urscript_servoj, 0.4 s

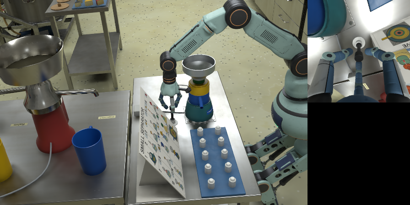R joints 2 34 85 0 50 -37, 540 -15 98, 0 0 -100, 81 58 0, 35, tips 0 -25 147, 22 13 146, -22 13 147. Torso joints 183. Base. Camera 575 1294 1063, 3 -82 -58, -100 3 -9
servoj([0.0275, 0.6003, 1.4916, 0.0064, 0.8673, -0.6538])
rq_move(193)
set_thumb([0.000, -0.025, 0.147])
set_index([0.022, 0.013, 0.146])
set_middle([-0.022, 0.013, 0.147])
set_torso([0.183])
set_base([0.000, 0.000, 0.0000])

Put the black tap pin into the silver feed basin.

rq_move(249)
set_thumb([0.000, -0.014, 0.147])
set_index([0.013, 0.008, 0.147])
set_middle([-0.012, 0.007, 0.147])
